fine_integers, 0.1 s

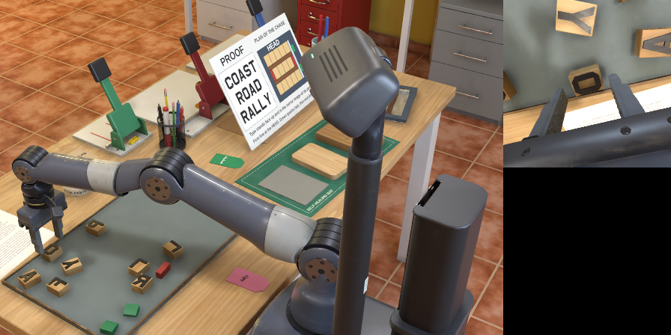R 723 168 58, 0 -1 -100, -2 100 -1, 54. Base. Camera -408 1000 1189, 45 -69 -57, -84 -55 0
72276,16760,5830,355,-31413,79,5436,0,0,0

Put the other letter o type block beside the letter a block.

72354,16680,4431,356,-31483,17,5175,0,5,-1
